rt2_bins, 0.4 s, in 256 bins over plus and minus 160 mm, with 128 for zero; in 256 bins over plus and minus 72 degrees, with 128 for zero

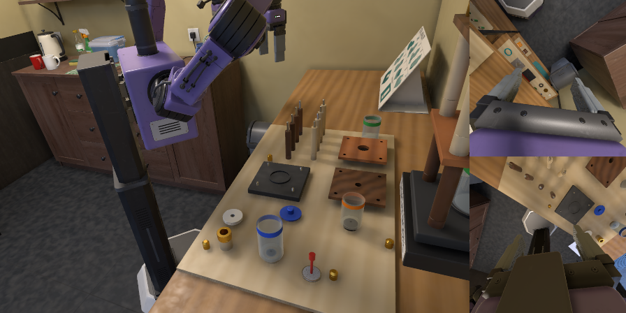R 387 -173 378, 0 0 -100, 0 -100 0, 94. L 417 358 355, 0 0 -100, 0 100 0, 94. Base. Camera -36 -1037 627, 25 81 -53, 93 -36 -10

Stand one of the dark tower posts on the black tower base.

0 128 128 128 128 128 128 0 128 127 128 128 128 128 0 128 128 105
